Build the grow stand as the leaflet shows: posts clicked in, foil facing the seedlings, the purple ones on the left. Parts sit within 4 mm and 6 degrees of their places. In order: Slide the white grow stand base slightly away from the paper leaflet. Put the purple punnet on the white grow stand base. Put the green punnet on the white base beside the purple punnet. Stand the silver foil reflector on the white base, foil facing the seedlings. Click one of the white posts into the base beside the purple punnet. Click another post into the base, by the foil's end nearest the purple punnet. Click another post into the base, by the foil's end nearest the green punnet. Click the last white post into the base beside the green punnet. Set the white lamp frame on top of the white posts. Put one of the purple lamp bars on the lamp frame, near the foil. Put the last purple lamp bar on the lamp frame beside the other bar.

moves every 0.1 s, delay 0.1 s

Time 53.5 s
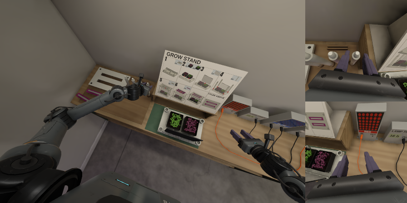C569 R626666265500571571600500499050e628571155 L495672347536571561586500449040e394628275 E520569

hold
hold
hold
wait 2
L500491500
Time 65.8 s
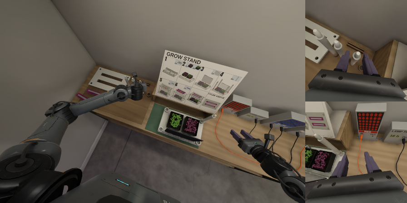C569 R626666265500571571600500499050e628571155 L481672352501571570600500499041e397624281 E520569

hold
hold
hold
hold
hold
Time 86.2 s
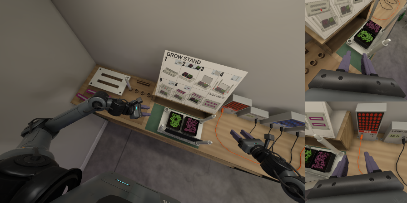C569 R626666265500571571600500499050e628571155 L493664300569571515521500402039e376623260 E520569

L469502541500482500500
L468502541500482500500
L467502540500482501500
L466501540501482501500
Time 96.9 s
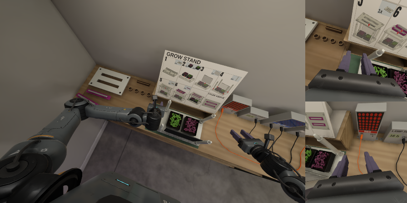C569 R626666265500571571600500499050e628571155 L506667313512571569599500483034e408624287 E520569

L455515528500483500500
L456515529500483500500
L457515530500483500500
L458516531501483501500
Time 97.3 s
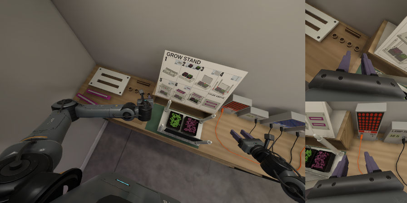C569 R626666265500571571600500499050e628571155 L486673327494571570600499510048e399623283 E520569

L459517531501483501500
L459516531500483500500
L459516530500483500500
L459517530501483500500
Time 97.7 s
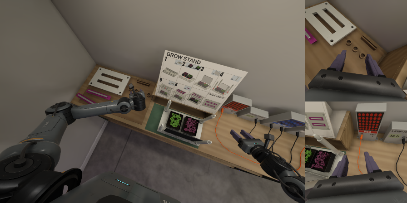C569 R626666265500571571600500499050e628571155 L467681341475571566593500536060e395625279 E520569

L459516530501483500500
L459516530501483501500
L459516529500483501500
L460515529500483500500
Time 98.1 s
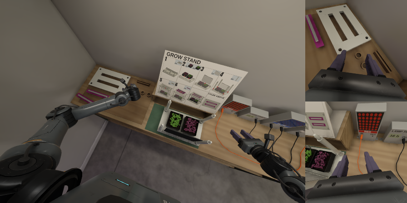C569 R626666265500571571600500499050e628571155 L449688354458570557581500559060e397628277 E520569

L459516528500483500500
L459515528501483500500
L458514528501483500500e519505507
L459514528500484500500
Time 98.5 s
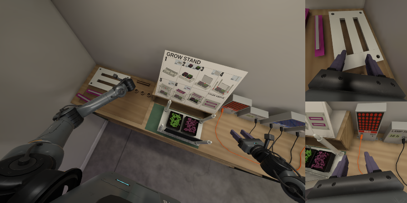C569 R626666265500571571600500499050e628571155 L430695367444570544562500579060e405631278 E520569

L459514526500484500500
L459511525500484500500
L467509519500486500500
L477506513500490499500
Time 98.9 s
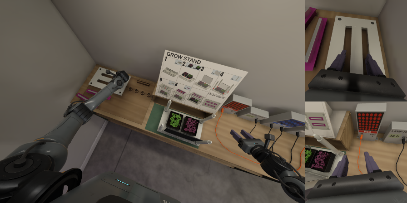C569 R626666265501571571600500499050e628571155 L411701378435571528540501592060e416628286 E520569

L488502507
L496500502501499500500
hold
L501500500
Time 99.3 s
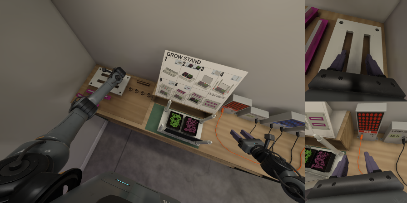C569 R626666265500571571600500499050e628571155 L407703380434571524534500594060e419627288 E520569

hold
hold
hold
L501499500
hold
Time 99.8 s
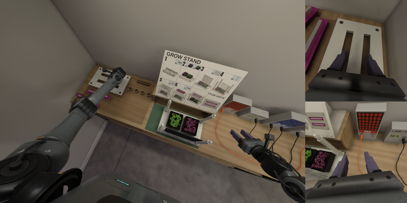C569 R626666265500571571600500499050e628571155 L407702381434571524534500594060e419627288 E520569

L500500500
hold
hold
L496508502
L492517503
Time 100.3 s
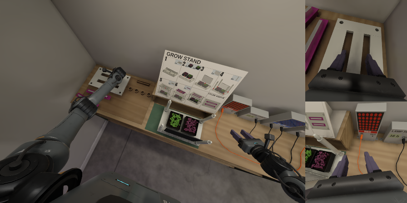C569 R626666265500571571600500499050e628571155 L406704381434571524534500594060e420627289 E520569

L494518502
L497515502
L499509501
hold
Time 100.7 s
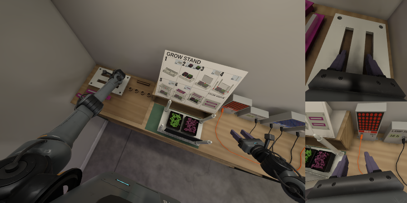C569 R626666265501571571600500499050e628571155 L404710382434571524534500594060e427625292 E520569

hold
L499500500500500501460
L500500500500500500460
L501499500500500500460
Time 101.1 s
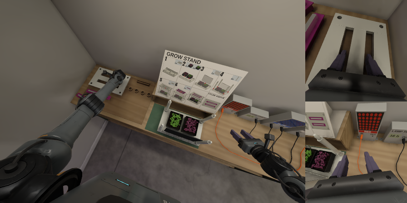C569 R626666265500571571600500499050e628571155 L404710382434571524534500594060e427625292 E520569

hold
L500500500500500500460
L500500500500500500490
L500500500500500500490
L500500501500500500490
hold
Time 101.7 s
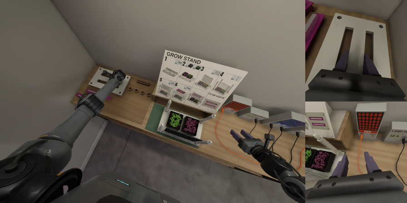C569 R626666265500571571600500499050e628571155 L404710381433570524534500594044e427625292 E520569

L500500500
hold
hold
hold
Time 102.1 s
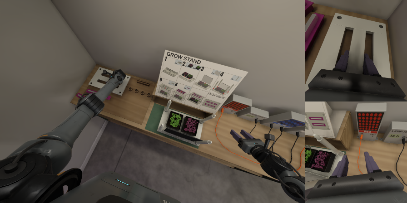C569 R626666265500571571600500499050e628571155 L404710382433570524534500594044e427625292 E520569

L501491500500501500500
L502481499500504500500
L504478495500509500500
L509480489500514500500
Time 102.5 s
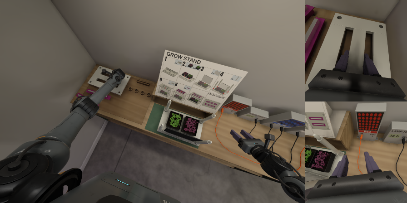C568 R621667274499571571600500501050e625572164 L399704386435571528539500592044e410629291 E520569

L514484485500517500500
L515486485500518500500
L516487484500518500500
L516488483500518500500
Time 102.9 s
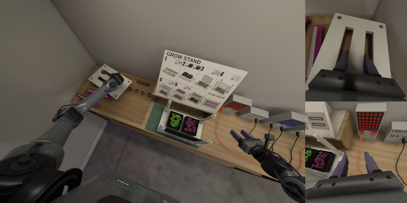C568 R621667274499571571600500501050e625572164 L405698379445571544563500578044e392630280 E520569

L517488482500519500500
L517488483500519500500e473494480
L516488482500519500500
L517488482500518500500
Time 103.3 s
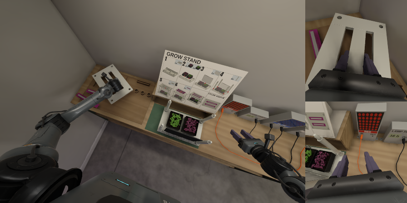C569 R626666265500571571600500499050e628571155 L420692365461571559584500554044e385627266 E520569

L516487482500518500500
L517487482500519500500
L516487481500519500500
L516486481500518500500
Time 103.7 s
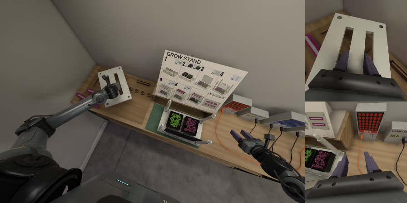C569 R626666265500571571600500499050e628571155 L427687356480571568596500528044e374619262 E520569

L517485481500518500500
L517485480500518500500
L516485480500518499500
L516485479500519499500
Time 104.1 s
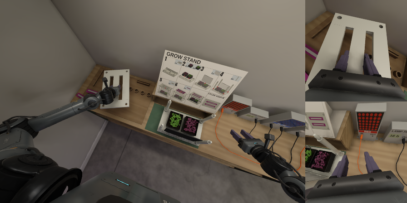C569 R626666265500571571600500499050e628571155 L435680347500571571600500500044e365609260 E520569

L516484479501519500500
L516484479501518500500
L517485478500518500500
L517484478500519500500
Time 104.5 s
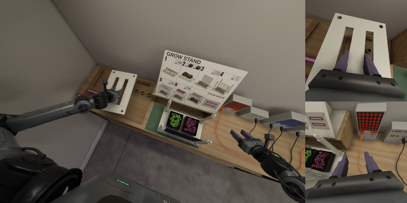C569 R626666265500571571600500499050e628571155 L442673337521570568596500471044e359596260 E520569

L517484477500519500500
L517484477500518500500
L518485476500518500500
L520485475500519500500
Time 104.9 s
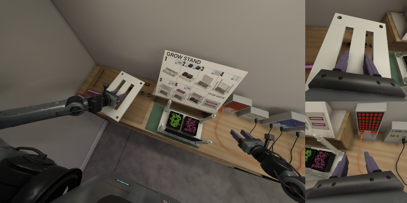C569 R626666265500571571600500499050e628571155 L450666326540571559583500444044e357583262 E520569

L522485474500519500500
L523485474500518500500
L526486473500518500500
L528486472500519499500
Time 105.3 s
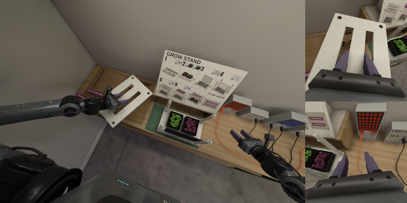C569 R626666265500571571600500499050e628571155 L461660314555571545563500422044e356578263 E520569

L531487472500519499500
L532488472500518500500
L536488472500518500500
L538489473500518500500
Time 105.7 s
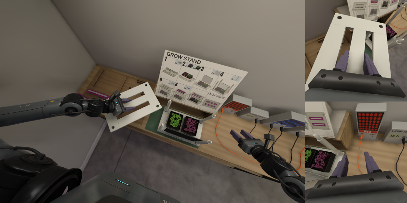C569 R626666265500571571600500499050e628571155 L475655301565571527538500408044e358587264 E520569

L544491476500518499500
L549494480500518499500
L553496484500516500500
L554497487500514500500
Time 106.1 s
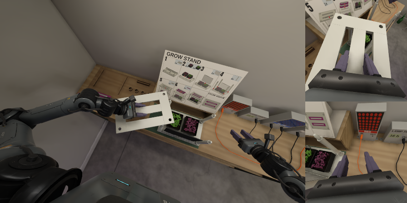C569 R626666265501571571600500499050e628571155 L497652292570571508512500401044e375612272 E520569

L554498489500513500500
L553498490500513500500
L553498491500512499500
L553498491500511499500
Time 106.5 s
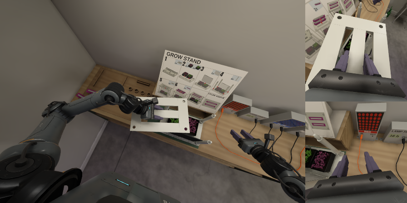C569 R626666265501571571600500499050e628571155 L521652287571570494491500400044e401624284 E520569

L553499491500511500500
L553501491500511500500
L552503491500510500500
L549505491500509500500
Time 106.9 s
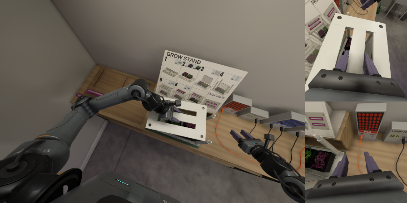C569 R626666265501571571600500499050e628571155 L545653283568571482474500403044e427626291 E520569

L540506492500507499500
L529506494500505499500e528501497
L514504498
hold
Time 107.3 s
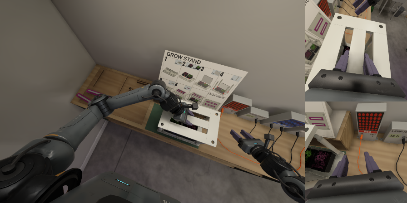C569 R626666265501571571600500499050e628571155 L558655280567571476466500406044e441626291 E520569

L499500501
hold
L500500500
L500507500499501500500
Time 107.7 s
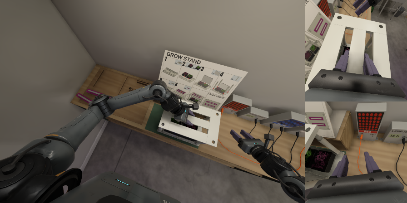C569 R626666265500571571600500499050e628571155 L558656280567570476466500406044e441626291 E520569

L500515501
L500518501
L500516500500500500513
L500509500
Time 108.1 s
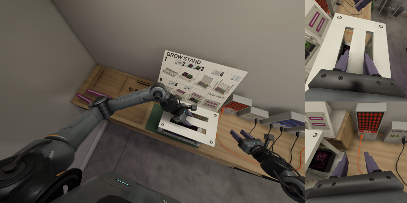C569 R626666265500571571600500499050e628571155 L558663280566570475465499406044e440628289 E520569

hold
hold
hold
hold
hold
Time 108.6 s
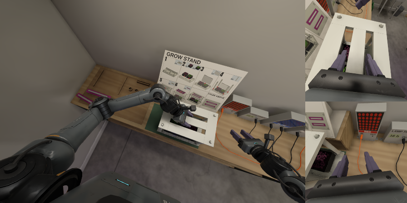C569 R626666265500571571600500499050e628571155 L558664280567570475465500406057e440628289 E520569

hold
L497491501
L493481503500499500500
L487479507500496500500
L481483510500492500500
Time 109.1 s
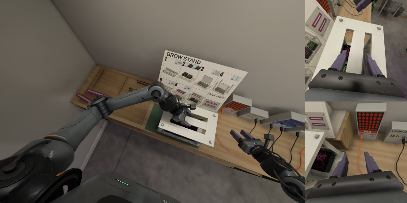C569 R626666265500571571600500499050e628571155 L555657282567570477468500405057e437626290 E520569

L475488514500487500500
L471494518500484500500e468506494
L469497519500482501500e467506491
L469499519500481501500
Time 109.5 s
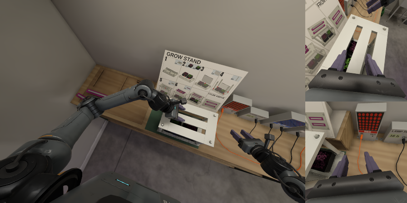C569 R626666265500571571600500499050e628571155 L543653289570571493491499400057e424628288 E520569

L469500520500482500500
L468501520500482500500
L468501519500482501500
L468501519500482501500
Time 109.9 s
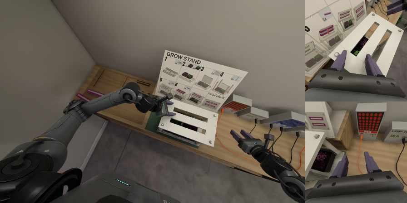C569 R626666265500571571600500499050e628571155 L528654298569571513520499402057e409628284 E520569

L468503519500482501500
L468504519500481501473
L468506518500481501500
L467507517500482501500
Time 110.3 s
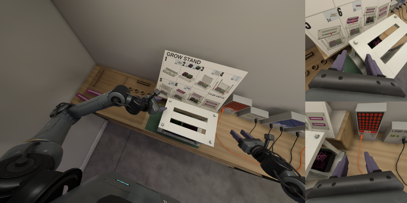C569 R626666265500571571600500499050e628571155 L514655306561572532547500412057e397626280 E520569

L467509517499482501500
L467510517499482501500e482498487
L468509516500482501500e483498487
L467510515499482502500e484496489
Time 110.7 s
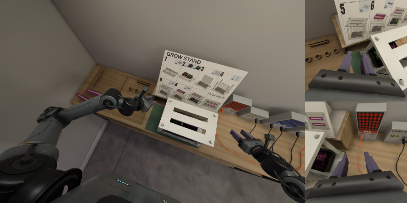C569 R626666265500571571600500499050e628571155 L499659314549573547569499428030e388624274 E520569

L466510516499481501500
L467511515499481501500
L466511514499482501500
L466510515500482501500
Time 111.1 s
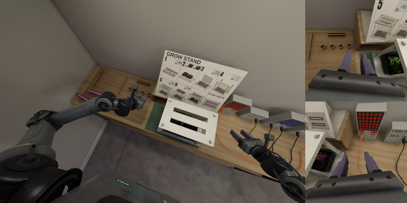C569 R626666265500571571600500499050e628571155 L484664321533575557587499451030e381622270 E520569

L465511514500482501500
L466511513499482500500
L466511513499481500500
L466511512500481500500
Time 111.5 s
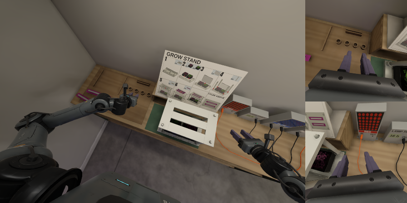C569 R626666265500571571600500499050e628571155 L468669327515576563597499477030e377619266 E520569

L465512512500482501500
L464512512500482501500
L465512511500481500500
L465512511501482500500
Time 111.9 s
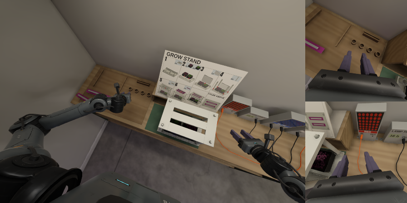C569 R626666265500571571600500499050e628571155 L453674332496576565600500506030e374618263 E520569

L465513510501482500500
L464513510501481501500
L465514509501482501500
L465513510501482500500
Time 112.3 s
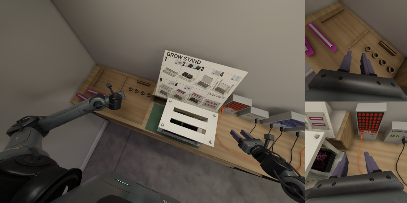C569 R626666265500571571600500499050e628571155 L437681337478575562594500534030e373618261 E520569

L464513510501482501500
L465514508501482501500
L464513508501481501500
L464513508501481501500
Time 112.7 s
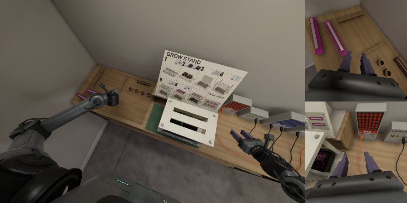C569 R626666265500571571600500499050e628571155 L420687341460574554581500559030e375622258 E520569

L464514507501482501500
L464514507501482501500
L464514507501482501500
L465513507501482501500
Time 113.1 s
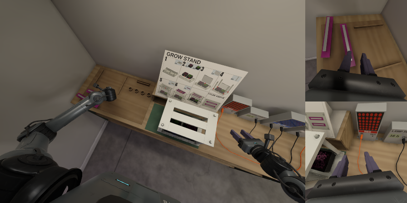C569 R626666265500571571600500499050e628571155 L404693344445573542561500579030e378626257 E520569

L465512506501482502500
L467512505501483502500
L473509504501486501500
L481507503500490500500
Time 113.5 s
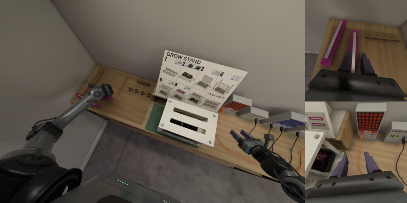C569 R626666265500571571600500499050e628571155 L390698347435571527539500592030e382629259 E520569

L490503501500495500500
L497501500
hold
hold
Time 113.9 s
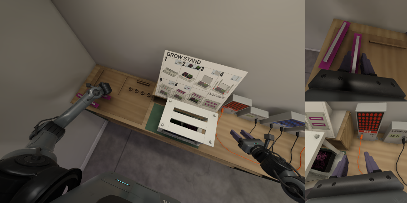C569 R626666265500571571600500499050e628571155 L387699347434571524534500594030e383629260 E520569

L496507501
L492514502500499500500
L493516502
L497513502
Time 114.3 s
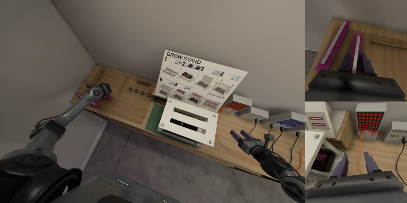C569 R626666265500571571600500499050e628571155 L385704348433571524533500594030e384629262 E520569

L499508500
hold
hold
L500500500500500500470
hold
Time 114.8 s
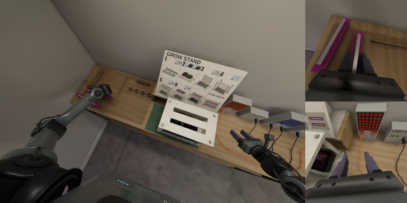C569 R626666265500571571600500499050e628571155 L384706348433571524533500594030e384629262 E520569

hold
hold
hold
hold
